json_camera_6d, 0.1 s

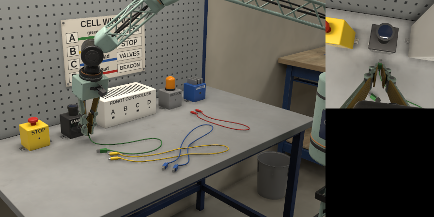R -311 84 1681, -14 87 48, 75 -22 62, 14. Base. Camera 711, 0 -94 -34
{"arm": {"position": [-0.311, 0.084, 1.681], "rotation": [-0.646, -0.444, 0.621, 0.751, -0.222, 0.622], "gripper": 0.014}, "base": [0.000, 0.000, 0.000]}

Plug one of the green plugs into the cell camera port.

{"arm": {"position": [-0.309, 0.085, 1.678], "rotation": [-0.645, -0.429, 0.632, 0.753, -0.219, 0.620], "gripper": 0.007}, "base": [0.000, 0.000, 0.000]}
